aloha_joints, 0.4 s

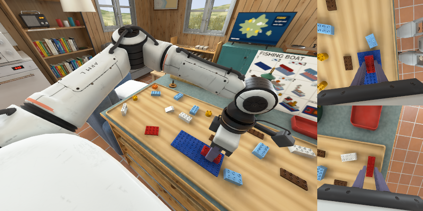R joints 108 33 -124 44 -62 84 6, 611 -388 71, 1 0 -100, -2 -100 0, 30. L joints 107 13 -103 100 105 -78 -8, 397 0 47, 0 0 -100, -100 3 0, 30. Torso joints 274. Base. Camera 138 50 432, 61 45 -65, 59 -80 0
[1.862, 0.222, -1.803, 1.744, 1.825, -1.367, -0.138, 0.24, 1.877, 0.577, -2.170, 0.765, -1.086, 1.469, 0.102, 0.23, 0.274, 0.000, 0.000, 0.000]

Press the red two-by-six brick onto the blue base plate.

[1.859, 0.223, -1.827, 1.750, 1.817, -1.342, -0.139, 0.12, 1.860, 0.596, -2.173, 0.800, -1.094, 1.434, 0.106, 0.23, 0.274, 0.000, 0.000, 0.000]
